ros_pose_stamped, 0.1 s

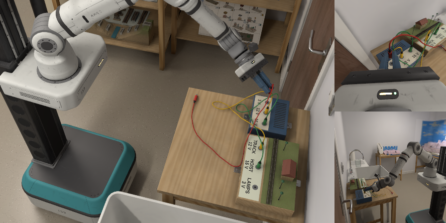R 819 140 112, 79 -43 -43, -48 -88 -1, 10. Base. Camera 792 -867 1175, -20 58 -79, 94 33 0
pose: {position: {x: 0.8186, y: 0.1396, z: 0.1124}, orientation: {x: 0.818, y: -0.212, z: 0.518, w: 0.130}}
gripper: {position: 0.0101}
base: {forward: 0.0000, left: 0.0000, turn_left: 0.000}

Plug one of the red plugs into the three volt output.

pose: {position: {x: 0.8191, y: 0.1387, z: 0.1030}, orientation: {x: 0.817, y: -0.210, z: 0.520, w: 0.133}}
gripper: {position: 0.0000}
base: {forward: -0.0001, left: 0.0000, turn_left: 0.000}
